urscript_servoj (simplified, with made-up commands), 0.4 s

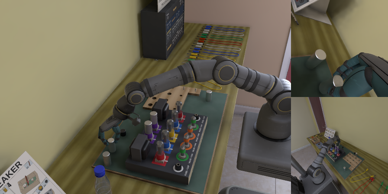R joints -19 55 17 51 -15 39 3, 626 307 63, -1 0 -100, 87 50 -1, 19, tips 12 23 104, 18 54 106, 3 54 105. Torso joints 460. Base. Camera 194 988 781, 32 -77 -55, -94 -35 -5
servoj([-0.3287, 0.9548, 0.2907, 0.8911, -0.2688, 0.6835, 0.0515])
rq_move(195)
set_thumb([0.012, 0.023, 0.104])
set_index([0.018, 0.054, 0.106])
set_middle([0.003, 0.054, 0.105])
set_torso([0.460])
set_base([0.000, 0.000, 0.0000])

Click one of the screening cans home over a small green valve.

servoj([-0.3242, 0.6694, 0.3047, 1.0991, -0.2457, 0.7609, 0.1031])
rq_move(242)
set_thumb([0.014, 0.035, 0.102])
set_index([0.017, 0.045, 0.103])
set_middle([0.003, 0.051, 0.104])
set_base([0.000, 0.000, -0.0001])
